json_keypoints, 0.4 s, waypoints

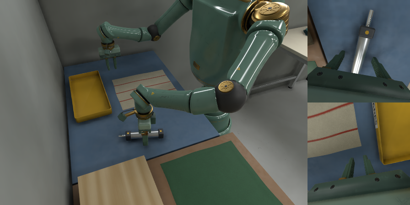R 531 -275 72, 0 2 -100, 100 0 0, 27. L 494 213 19, 0 1 -100, -27 -96 -1, 81. Base. Camera 638 726 683, -25 -70 -67, -94 34 -1
{"right": {"points": [531.0, -278.4, 192.4, 507.4, -275.4, 72.4, 554.8, -275.4, 72.4]}, "left": {"points": [494.1, 212.4, 139.2, 480.4, 164.7, 18.9, 508.0, 261.8, 19.6]}, "base": [0.0, 0.0, 0.000]}

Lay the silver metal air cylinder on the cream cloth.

{"right": {"points": [531.1, -278.3, 192.2, 507.5, -275.3, 72.3, 554.8, -275.4, 72.3]}, "left": {"points": [493.9, 212.5, 137.3, 480.4, 164.6, 17.0, 508.0, 261.7, 17.6]}, "base": [-0.1, 0.0, 0.000]}
